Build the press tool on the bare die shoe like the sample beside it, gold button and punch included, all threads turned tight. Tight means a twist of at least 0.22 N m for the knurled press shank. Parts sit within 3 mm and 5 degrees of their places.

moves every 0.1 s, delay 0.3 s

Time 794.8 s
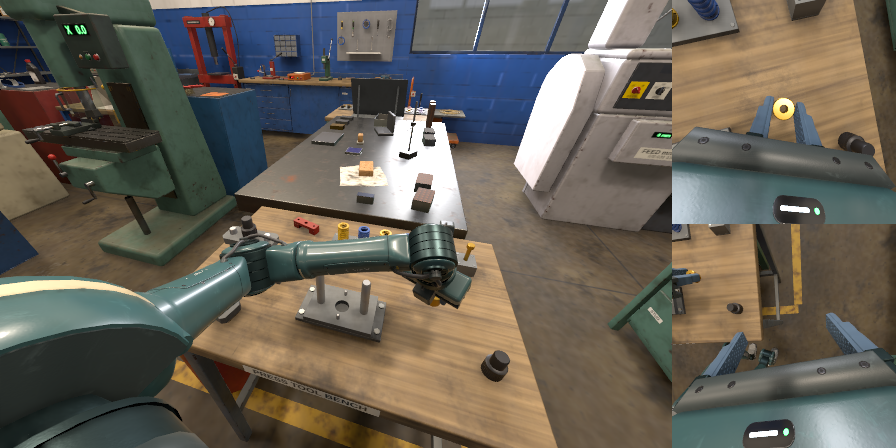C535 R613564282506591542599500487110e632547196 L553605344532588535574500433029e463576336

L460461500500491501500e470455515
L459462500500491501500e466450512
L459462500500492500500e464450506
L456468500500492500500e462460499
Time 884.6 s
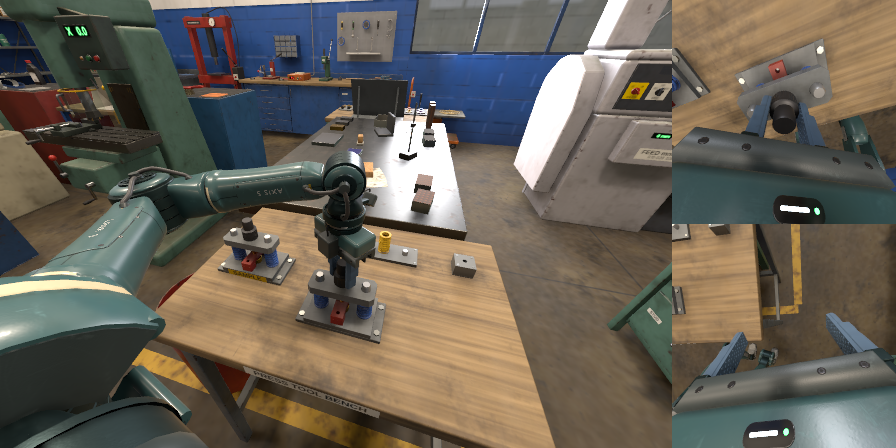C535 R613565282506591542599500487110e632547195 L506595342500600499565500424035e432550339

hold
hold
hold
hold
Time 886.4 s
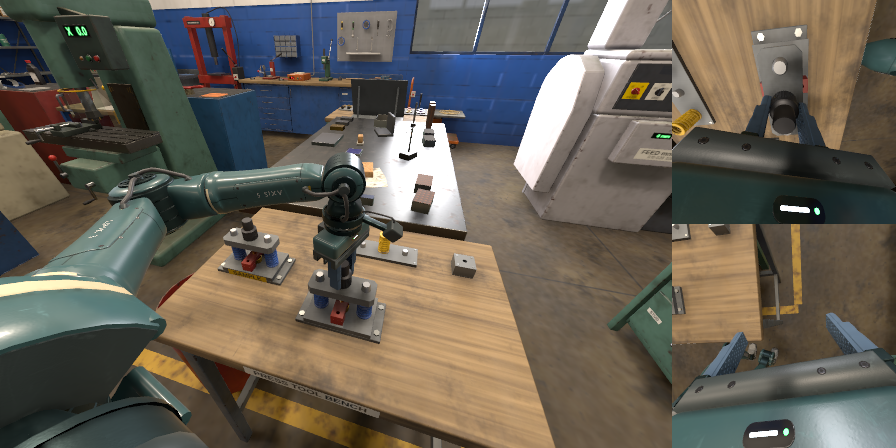C535 R613565282506591542599500487110e632547195 L506595343500600500428500431035e432551339

L500501499500556500500
L499501498500556500500
L499501498500556500500
L499501499499556500500
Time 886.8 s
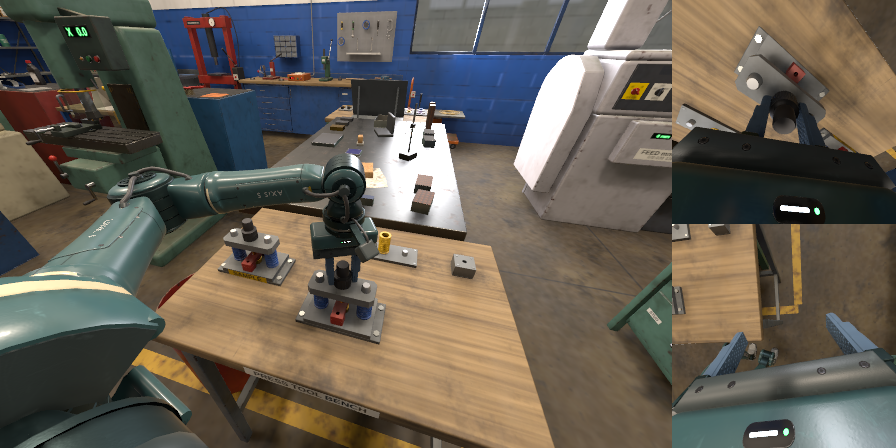C535 R613566282506591542599500487110e632547195 L507596343500600500400500503035e432550339

L499501499499556500500
L499501499500554500500e498497500
L499501499500545500500
L498501499500534500500
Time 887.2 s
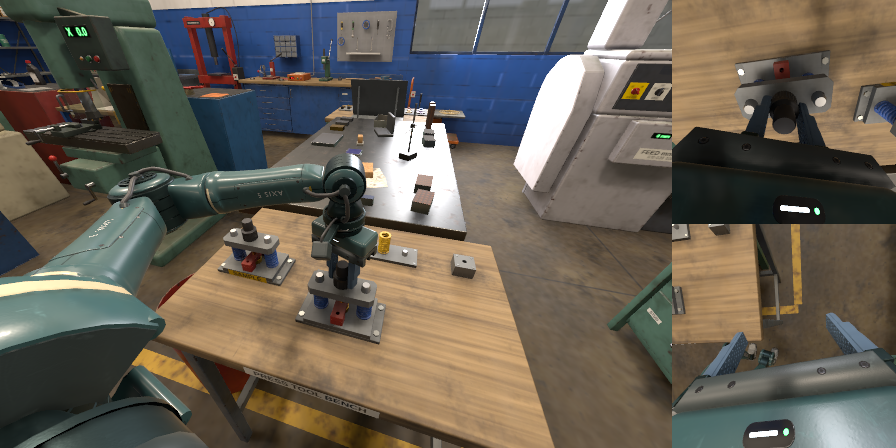C535 R613566282506591542599500487110e632547195 L507596343500600499433500574035e432550339

L498501499500519500500
hold
L498501499500501501500
hold
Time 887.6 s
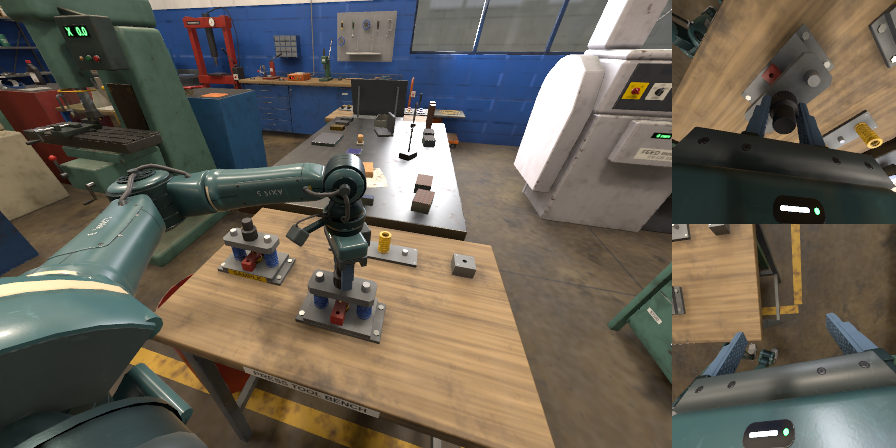C535 R613565282506591542599500487110e632547195 L507595342500600500477500597035e432549339

hold
L500499500500500500500
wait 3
L500500500500500500510
hold
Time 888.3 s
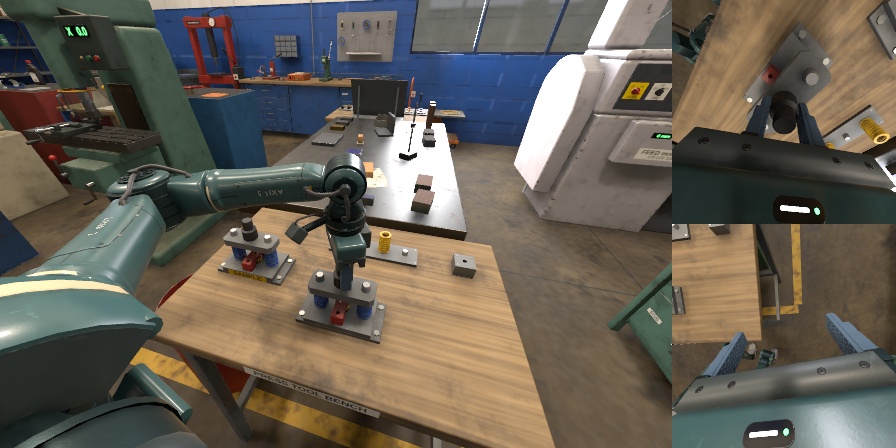C535 R613565282506591542599500487110e632547195 L507595342500600500478500598035e432549339

hold
hold
L500500500500499500500
L499500500500489500500
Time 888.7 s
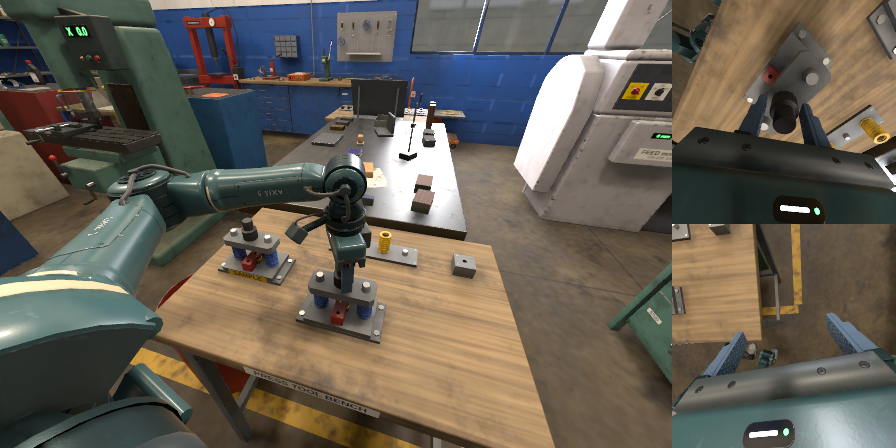C535 R613565282506591542599500487110e632547195 L507595342500600500479500598045e432549339

L498501499500477501500
L498501499500463501500
L500501500500452500500
L500500500500446500500
L500500500500445500500
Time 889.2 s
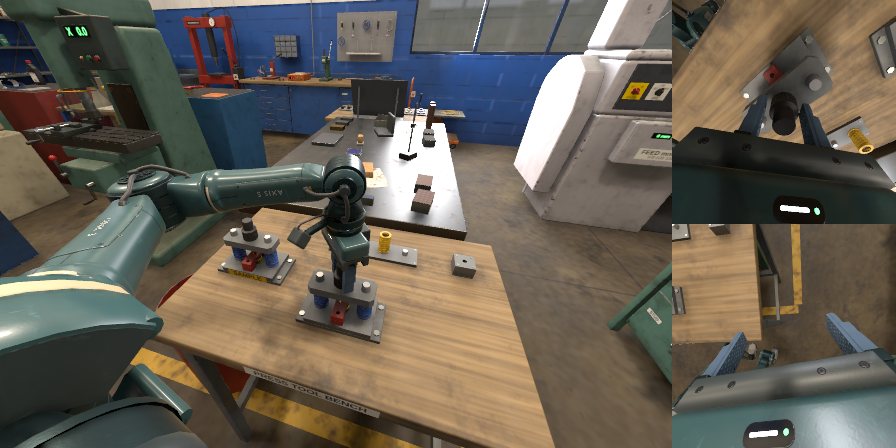C535 R613565282506591542599500487110e632547195 L506596342499600500450500587045e432550339

L500500500500444500500
L500500500500444500500
L500500500500444500500e499498500
L500500500500444500500
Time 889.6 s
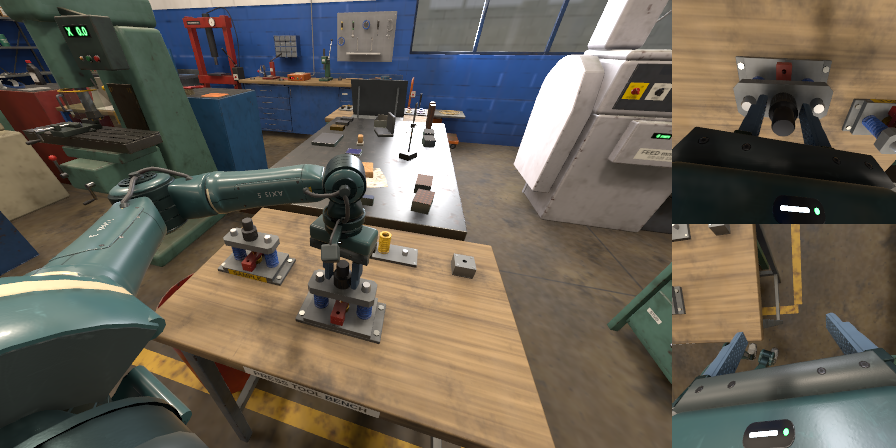C535 R613565282506591542599500487110e632547195 L506596342499600499407500536045e432550339

L500500500500444500500
L500500500500445500500
L500500500500444500500
L500500500500444500500
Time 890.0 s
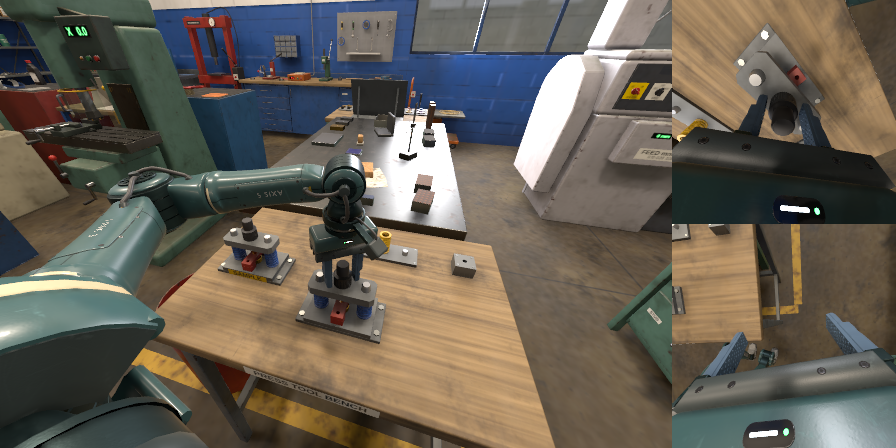C535 R613565282506591542599500487110e632547195 L506596342500600499414499448045e432550339

L500500500500444500500
L500500500500445501500
L500500500500444501500e502497501
L500500500501444500500
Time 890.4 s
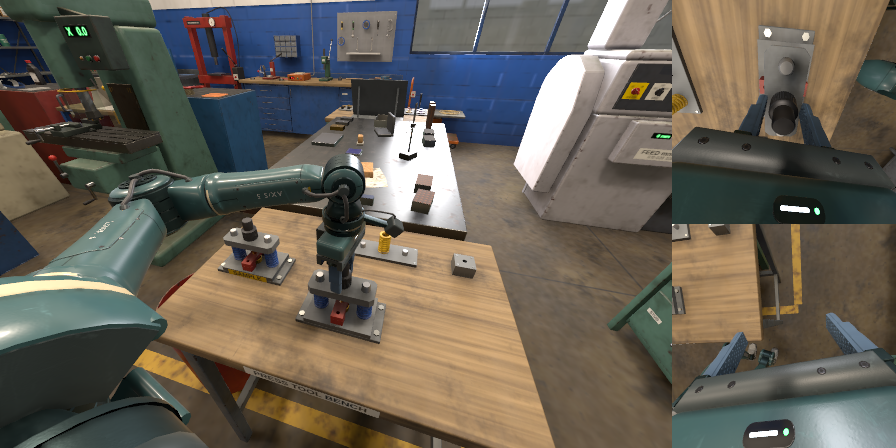C535 R613565282506591542599500487110e632547195 L506596342500600499478499403045e432551339

L500500500501444500500
L500500500500444500500
L500500500500444500500
L500500500500444500500
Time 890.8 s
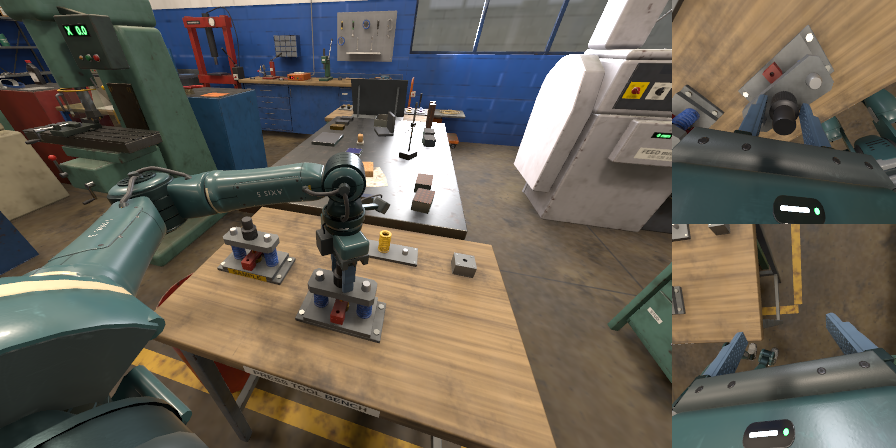C535 R613565282506591542599500487110e632547196 L506595342500600500555500416045e432550339

L500500500500445500500
L500500500500445500500
L500500500500444501500
L500500500500445501500
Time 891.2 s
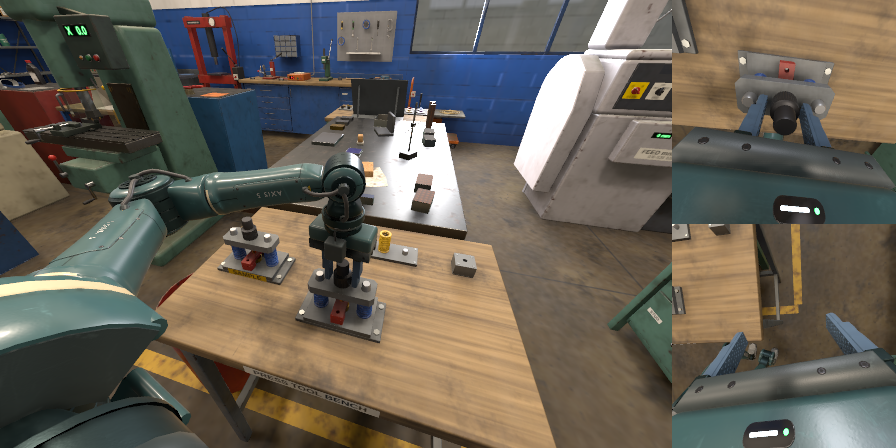C535 R613565282506591542599500487110e632547196 L506595342500600499598500481045e432551339

L500500500500452500500
L500500500500462500500e500497500
L500500500500477500500
hold
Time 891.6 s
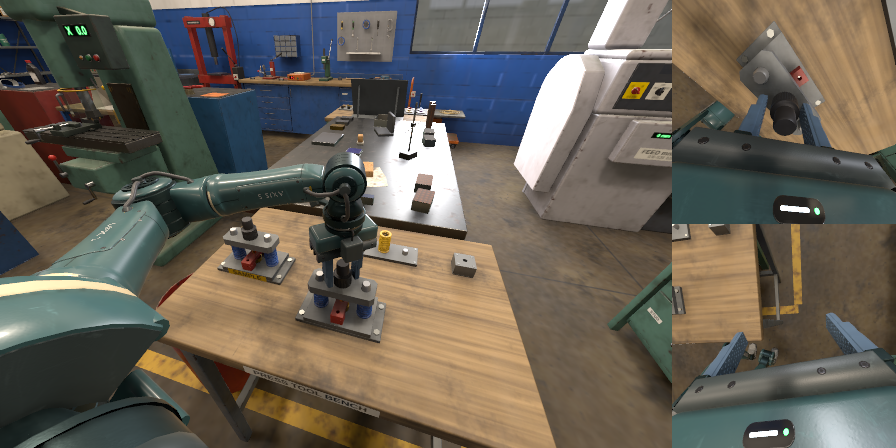C535 R613565282506591542599500487110e632547196 L506595342499600499584501554045e433552339

hold
L500500500500500500477
hold
hold
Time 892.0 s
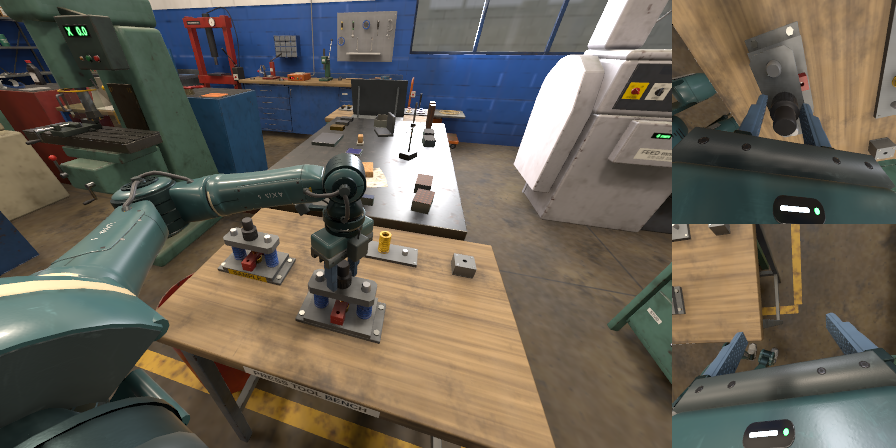C535 R613565282506591542599500487110e632547195 L506596342500600499571501570045e433552339

hold
hold
hold
L499500500500513500500
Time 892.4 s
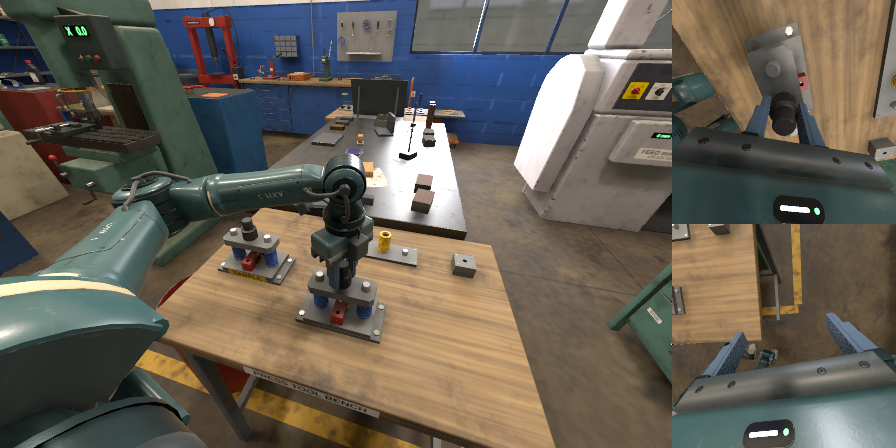C535 R613565282506591542599500487110e632547195 L506596342500600499571501570035e433552339

L499500500500527500500
L499500500500541500500
L499500500500550500500
L499500500500555500500
L499500500500556500500
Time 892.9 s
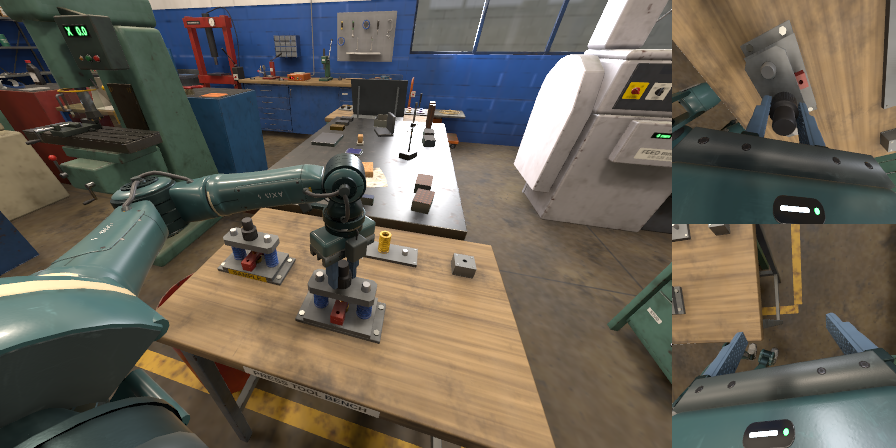C535 R613565282506591542599500487110e632547195 L506596342500600499586500551035e432552339

L499500500500557500500
L499500500500557500500
L499500500500557500500
L499500500500557500500e499496500
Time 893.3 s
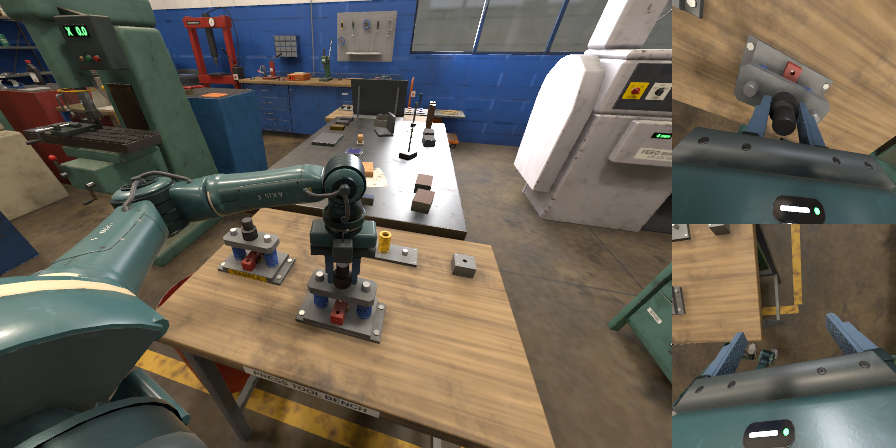C535 R613565282506591542599500487110e632547195 L506596342500600500597500476035e432552339

L499500500499557500500
L499500500499556500500
L499500500500556500500
L499500500500557500500
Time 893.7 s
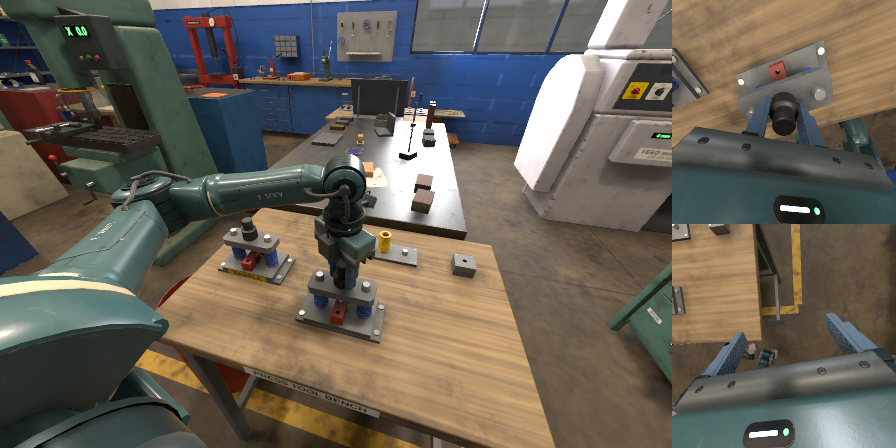C535 R613565282506591542599500487110e632547195 L506596342500600500558500419035e432551339

L499500500499557500500
L499500500499556500500
L499500500500556500500e500496500
L499501500500557500500
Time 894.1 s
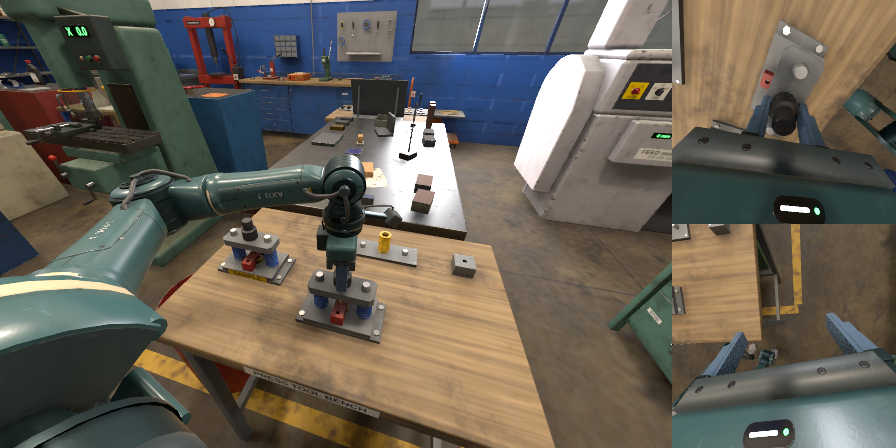C535 R613565282506591542599500487110e632547195 L506596342500600500472500404035e432551339

L499500500500557500500
L499500500500556500500
L499501500500556500500
L499501500500557500500
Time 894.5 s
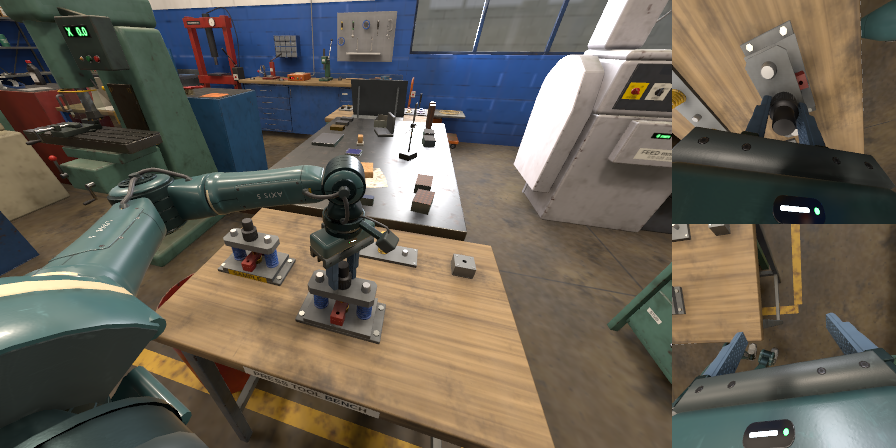C535 R613566282506591542599500487110e632547195 L506596342500600500411500454035e432551339

L499501500500557500500
L499501500500557500500
L499501500500556500500
L499501500500555500500e499497500
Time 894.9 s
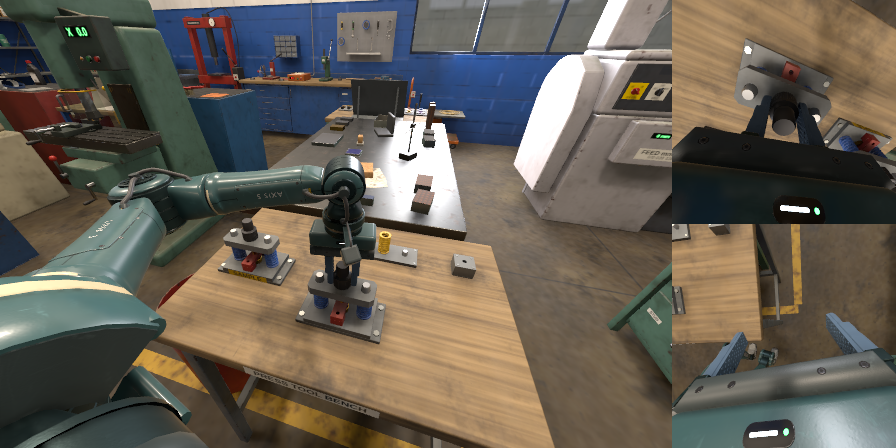C535 R613566282506591542599500487110e632547195 L506596342500600500402500522035e432551339

L499501500500547500500
L499501500500535500500
L499500500500520500500
hold
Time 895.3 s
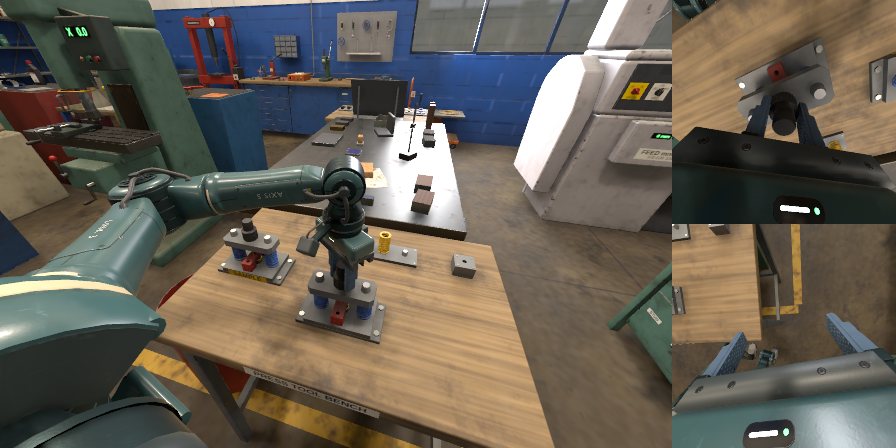C535 R613566282506591542599500487110e632547195 L506596342500600500455500589035e432550339

hold
hold
L499500500500500500510
hold
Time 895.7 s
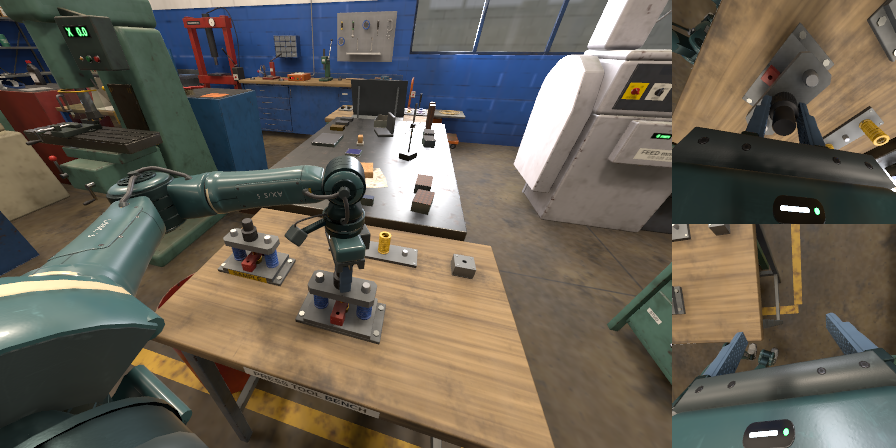C535 R613566282506591542599500487110e632547195 L506596342500600499478500598035e432550339

hold
hold
L501500500500494500500
L500500500500482500500
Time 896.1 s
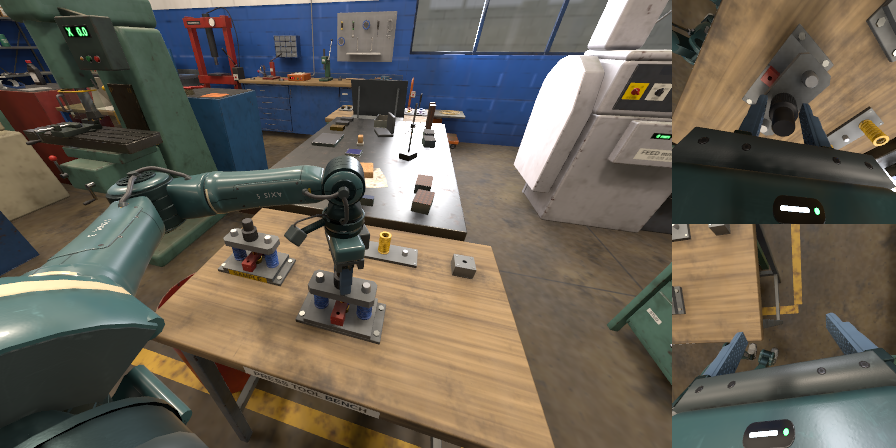C535 R613566282506591542599500487110e632547195 L506596342500600499478500598045e432550339

L500500500500468500500
L500500500500455500500
L500500500500447500500
L500500500500444500500
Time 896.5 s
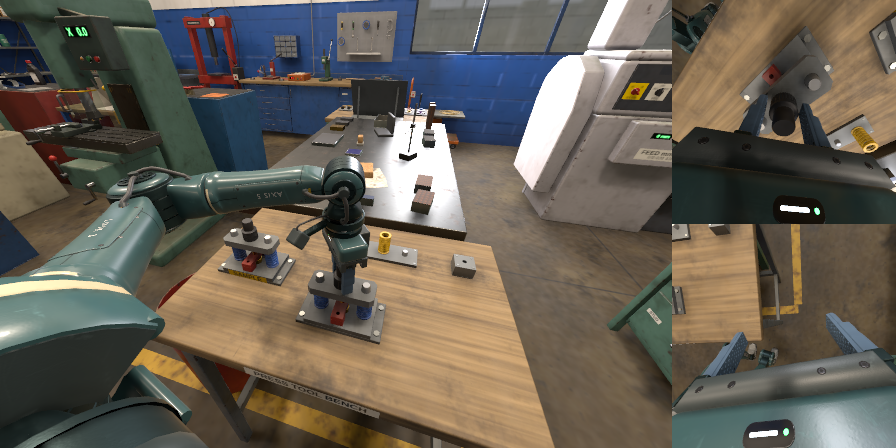C535 R613566282506591542599500487110e632547195 L506596342500600499462500592045e432550339

L500500500500444500500e500498500
L500500500500445500500
L500500500500444500500
L500501500500444500500
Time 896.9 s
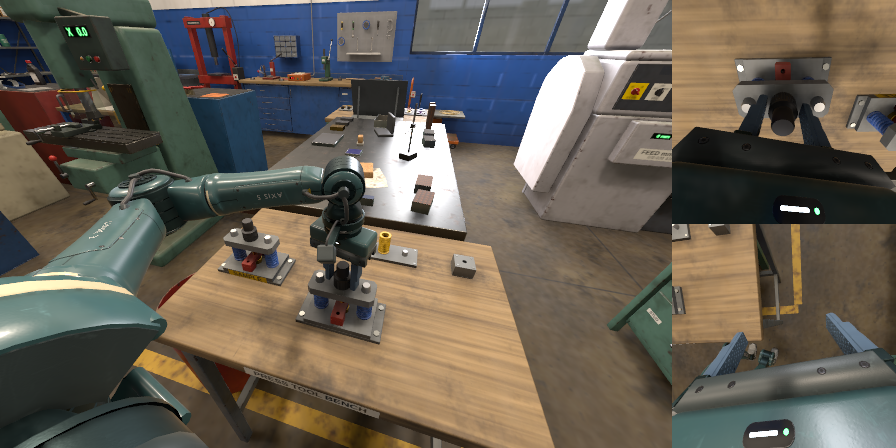C535 R613566282506591542599500487110e632547195 L506597342500600500405500532045e432551339

L501500500500444500500
L500500500500444500500
L500500500500444500500
L500500500500445500500e499499500
